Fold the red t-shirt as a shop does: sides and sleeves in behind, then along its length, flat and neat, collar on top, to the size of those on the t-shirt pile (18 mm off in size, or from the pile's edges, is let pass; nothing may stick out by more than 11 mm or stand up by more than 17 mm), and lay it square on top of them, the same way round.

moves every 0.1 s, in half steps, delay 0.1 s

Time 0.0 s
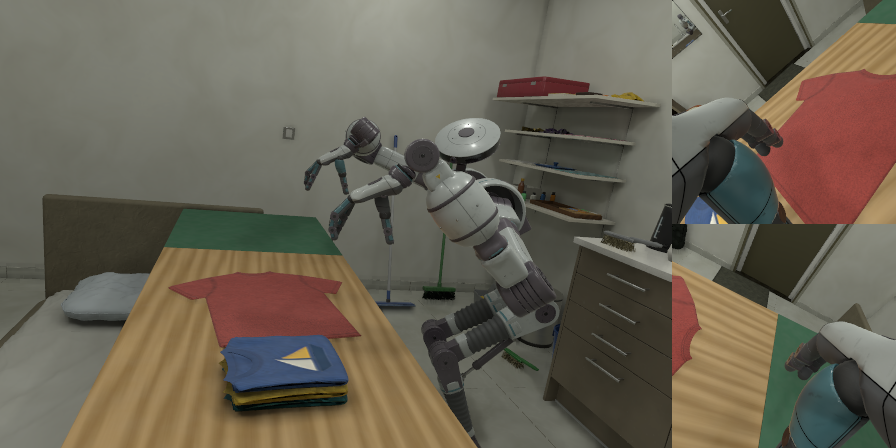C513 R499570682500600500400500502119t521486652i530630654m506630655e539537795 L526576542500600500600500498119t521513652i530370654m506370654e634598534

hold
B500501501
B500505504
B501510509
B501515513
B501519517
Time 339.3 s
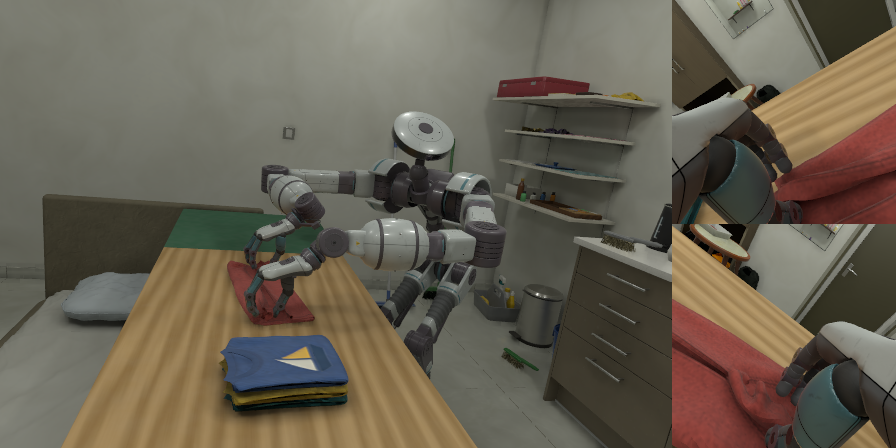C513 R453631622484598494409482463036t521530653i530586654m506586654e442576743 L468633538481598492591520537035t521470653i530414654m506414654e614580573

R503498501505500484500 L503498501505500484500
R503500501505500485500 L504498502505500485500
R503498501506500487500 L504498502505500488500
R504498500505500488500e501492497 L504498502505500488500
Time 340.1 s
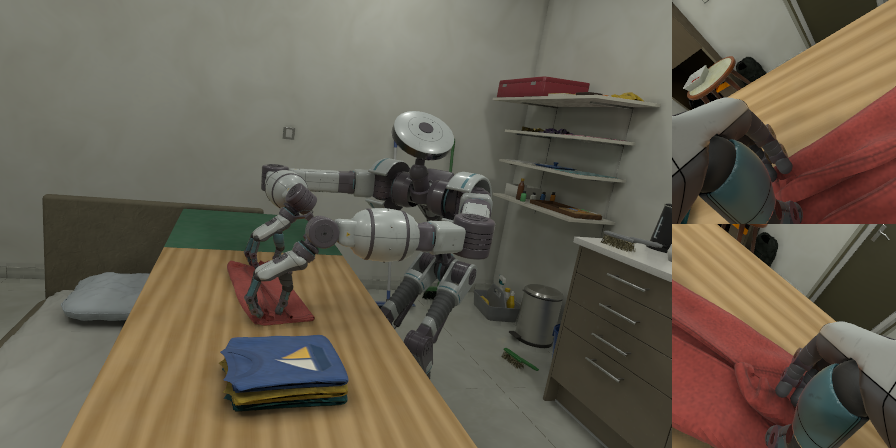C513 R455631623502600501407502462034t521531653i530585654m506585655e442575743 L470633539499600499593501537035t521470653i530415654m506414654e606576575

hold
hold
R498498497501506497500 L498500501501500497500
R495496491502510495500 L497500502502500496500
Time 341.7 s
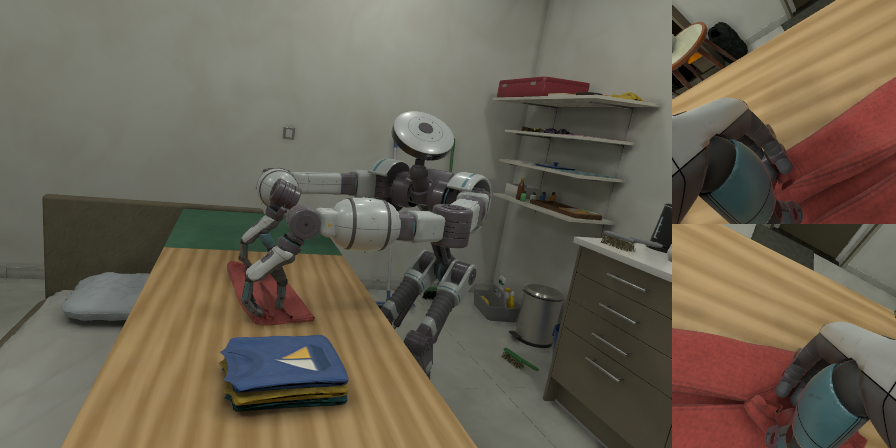C513 R453630612526596497404526507034t521531653i530585654m506585655e446577727 L469632542520598508591479536035t521470653i530415654m506414654e592571580

R499504489501518493500 L498502505502500495500
R500504491500514496500 L499502503502500495500
R505502493 L504502502
R512500493 L509500504
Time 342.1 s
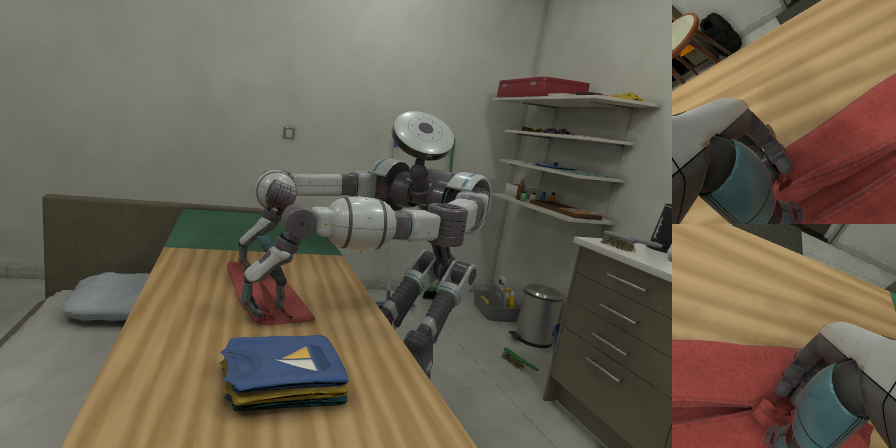C513 R453631610530595494407531518034t521531653i530585654m506585655e447578723 L469633543524597510590475536035t521470653i530415654m506414654e588571581

R519500494500500500500 L514500504
R525500495 L515500505
R527500494 L515502505
R528500493 L516502507
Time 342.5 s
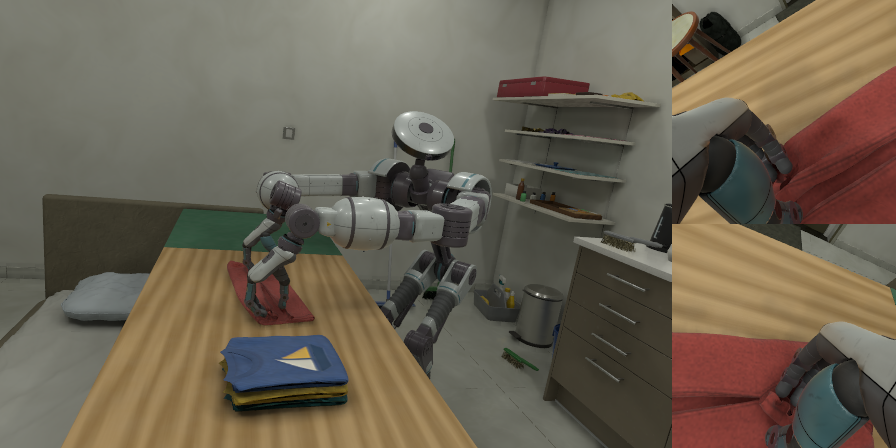C513 R457631609530595494407531518034t521531653i530585654m506585655e448579721 L472633544524597509590475536035t521470653i530415654m506414654e591571580

R528500493 L517500506
R528500496e502496492 L516500507
R521500497 L514500504
R517500497 L511500503
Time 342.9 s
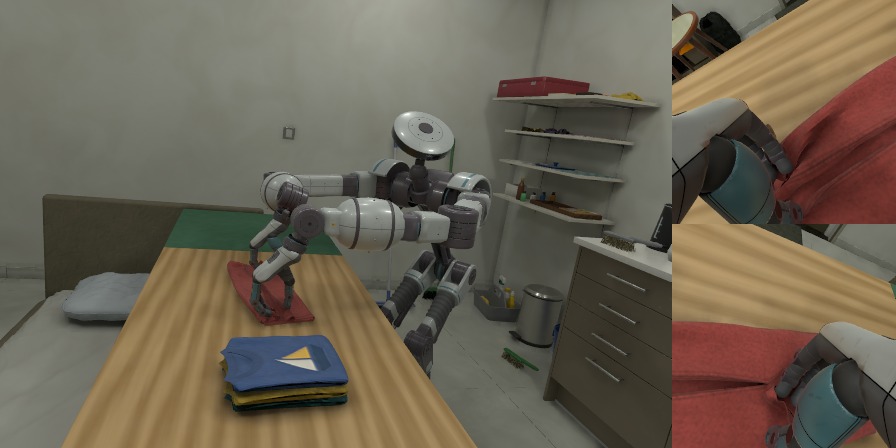C513 R462631608530595494407530518034t521531653i530585654m506585655e448579719 L475633546524597509590475536035t521470653i530415655m506414654e595571578

hold
hold
hold
R503500501 L498502501
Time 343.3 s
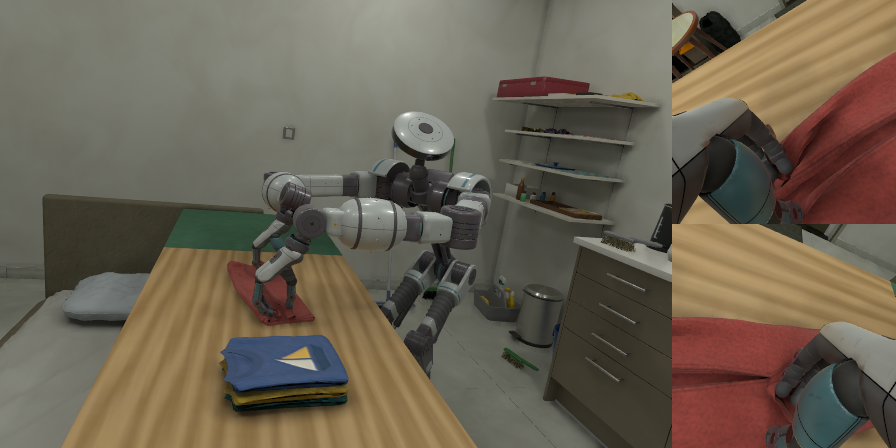C513 R464631607530595494407530518034t521531653i530585654m506585655e449579718 L476633546524597509590475536035t521470653i530415655m506414654e597571577

R507500501501500502500 L497504499
R511500499500500504500e502488495 L495504498
R511500499500500504500e502480495 L494502497
R513500499500500504500e502474495 L492500498
